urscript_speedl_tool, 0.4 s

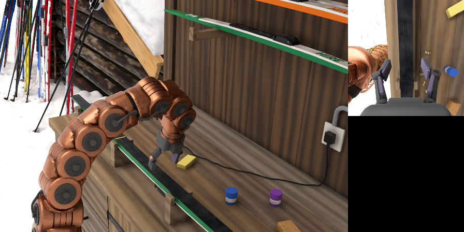R -13 722 1243, -19 94 29, 84 0 54, 73. Camera 903, 1 41 91, 100 -3 0

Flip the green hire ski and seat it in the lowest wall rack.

speedl(in_tool([0.001, 0.006, 0.003, 0.01, -0.03, 0.02]), a=5)
rq_move(61)
